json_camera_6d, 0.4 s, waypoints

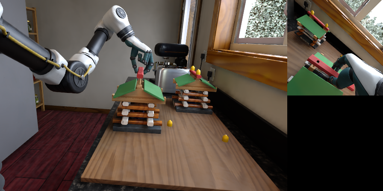R -11 -105 785, -5 96 27, 100 4 3, 18, tips 15 29 124, 23 63 125, 6 62 126, -10 43 56, -21 39 53. Base. Camera 366, 6 -96 -28
{"arm": {"position": [-0.011, -0.105, 0.785], "rotation": [-0.012, -0.273, 0.962, 0.999, 0.043, 0.025], "gripper": 0.018, "thumb": [0.015, 0.029, 0.124], "index": [0.023, 0.063, 0.125], "middle": [0.006, 0.062, 0.126], "ring": [-0.010, 0.043, 0.056], "little": [-0.021, 0.039, 0.053]}, "base": [0.000, 0.000, 0.000]}

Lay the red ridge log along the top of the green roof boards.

{"arm": {"position": [-0.011, -0.095, 0.787], "rotation": [-0.013, -0.272, 0.962, 0.999, 0.043, 0.026], "gripper": 0.004, "thumb": [0.017, 0.053, 0.116], "index": [0.022, 0.052, 0.121], "middle": [0.005, 0.051, 0.121], "ring": [-0.010, 0.043, 0.056], "little": [-0.021, 0.040, 0.053]}, "base": [0.000, 0.000, 0.000]}
